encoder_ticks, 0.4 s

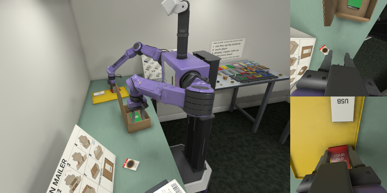R joints 115 60 21 68 -37 -58 -17, 510 -564 817, 8 3 -100, 33 -95 0, 59. L joints 130 60 58 133 -46 -96 11, 377 195 1011, 3 0 -100, -99 -11 -3, 40. Torso joints 753. Base. Camera 450 881 1555, -15 -85 -51, -97 22 -7
3354,2729,2287,2824,1631,1389,1860,59,3531,2733,2712,3556,1527,958,2176,40,753,0,0,2048

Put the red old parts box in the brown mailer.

3399,2738,2269,2845,1622,1368,1879,55,3531,2734,2711,3557,1527,958,2176,40,753,0,0,2048
